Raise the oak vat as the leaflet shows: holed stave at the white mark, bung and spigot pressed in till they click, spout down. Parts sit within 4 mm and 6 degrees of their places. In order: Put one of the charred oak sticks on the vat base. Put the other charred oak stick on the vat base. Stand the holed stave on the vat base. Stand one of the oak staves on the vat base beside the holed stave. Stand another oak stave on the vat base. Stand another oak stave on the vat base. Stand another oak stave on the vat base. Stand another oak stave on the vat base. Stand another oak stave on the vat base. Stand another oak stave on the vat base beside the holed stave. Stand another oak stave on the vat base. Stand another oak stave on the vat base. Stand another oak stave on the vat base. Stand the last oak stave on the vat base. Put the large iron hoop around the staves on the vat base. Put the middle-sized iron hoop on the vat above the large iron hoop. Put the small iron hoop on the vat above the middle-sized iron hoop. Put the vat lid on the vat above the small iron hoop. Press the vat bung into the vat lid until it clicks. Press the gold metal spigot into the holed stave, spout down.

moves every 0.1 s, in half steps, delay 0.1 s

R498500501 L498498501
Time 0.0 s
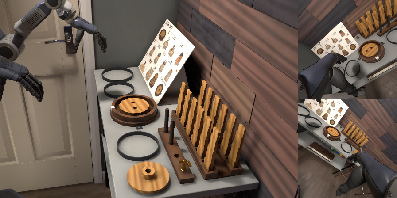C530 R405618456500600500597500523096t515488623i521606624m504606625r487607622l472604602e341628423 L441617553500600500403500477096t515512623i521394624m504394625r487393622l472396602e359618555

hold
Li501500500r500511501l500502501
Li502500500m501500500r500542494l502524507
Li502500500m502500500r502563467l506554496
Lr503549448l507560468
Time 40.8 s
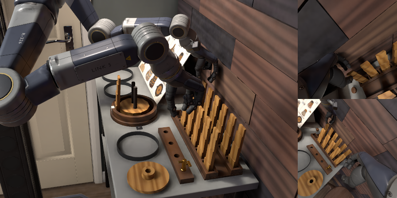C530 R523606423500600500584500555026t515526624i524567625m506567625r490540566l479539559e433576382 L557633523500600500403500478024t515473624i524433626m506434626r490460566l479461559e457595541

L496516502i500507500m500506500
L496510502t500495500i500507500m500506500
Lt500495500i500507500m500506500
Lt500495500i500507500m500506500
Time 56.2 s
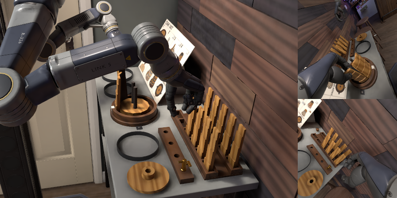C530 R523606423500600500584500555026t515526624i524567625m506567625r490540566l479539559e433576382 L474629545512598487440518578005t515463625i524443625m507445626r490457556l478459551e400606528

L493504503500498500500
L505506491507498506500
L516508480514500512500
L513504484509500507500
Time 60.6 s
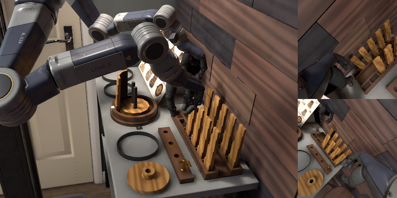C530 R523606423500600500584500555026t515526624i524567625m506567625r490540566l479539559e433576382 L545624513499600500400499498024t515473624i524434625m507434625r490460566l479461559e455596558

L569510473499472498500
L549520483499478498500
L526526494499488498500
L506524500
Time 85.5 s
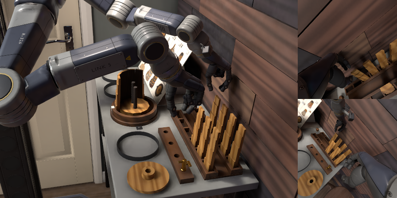C530 R523606423500600500584500555026t515526624i524567625m506567625r490540566l479539559e433576382 L563626493499600499402499481024t515473624i523434626m507434625r490460566l479460559e476574540

L497514503
hold
hold
hold
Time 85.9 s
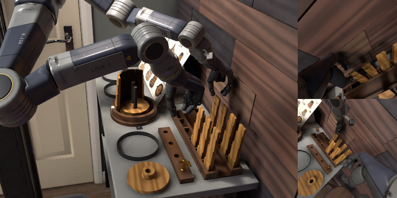C530 R523606423500600500584500555026t515526624i524567625m506567625r490540566l479539559e433576382 L564630493500600499403500478024t515473624i523434626m507434625r490460566l479460559e476574537

L497504499
L496512500
L494522502503498501500
L495530504t500496500i500505500m500504500
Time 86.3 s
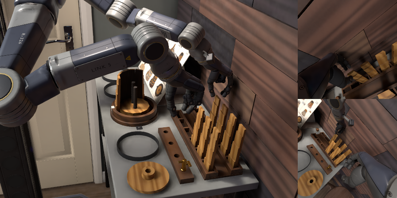C530 R523606423500600500584500555026t515526624i524567625m506567625r490540566l479539559e433576382 L564631492500600499402500478024t515473624i523434626m507434625r490460566l479460559e476574537

L496524502i500506500m500505500
L496516502t500496500i500506500m500505500
L497506503t500496500i500506500m500505500
L497500503t500496500i500506500m500505500
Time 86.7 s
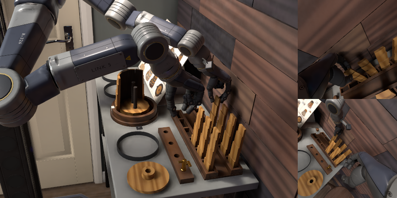C530 R523606423500600500584500555026t515526624i524567625m506567625r490540566l479539559e433576382 L564637493500600501403500477015t515469624i523439626m507438625r490460566l479460559e475574534

Lt500496500i500507499m500505500
Lt500496500i500507499m500505500
Lt500501500i500501500m500506500
Lt501495499i499503499m499502499
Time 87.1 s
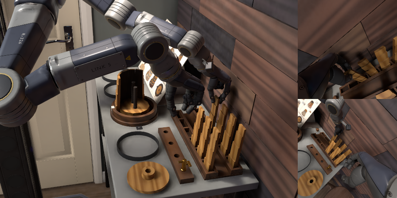C530 R523606423500600500584500555026t515526624i524567625m506567625r490540566l479539559e433576382 L564637493500600501403500477007t515467625i524445626m507444626r490460566l479460559e475574534

Lt501487496i498505498m499503497r500500497l500500498
L496498502t502480493i498508497m499505496
L496486502i498509496m499507496r500500497l501500497
L496472502i498510496m499508496r500500497
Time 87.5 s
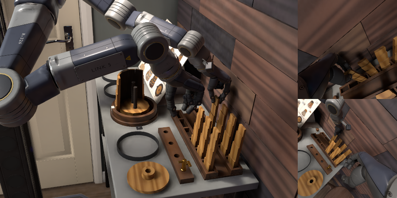C530 R523606423500600500584500555026t515526624i524567625m506567625r490540566l479539559e433576382 L564637493500600501403500477005t515465624i523446626m506444625r490460564l479460558e475574534

L495452504500502500500r500500497l501499498e506492519
L492440506500508500500r500500497l500500498e508494529
L483452511500518500500r500500497l500500498e499508544
L473474518500530500500
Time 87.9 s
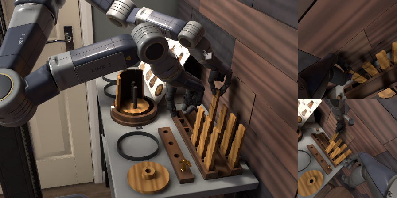C530 R523606423500600500584500555026t515526624i524567625m506567625r490540566l479539559e433576382 L563628493500600501402500480005t515465624i523446626m506445625r490460561l479460555e476574539

L470488521498536501500r500499497l500499498
L470494521500536500500
L469498520500536500500
L469500520500536500500r499499499l500499499
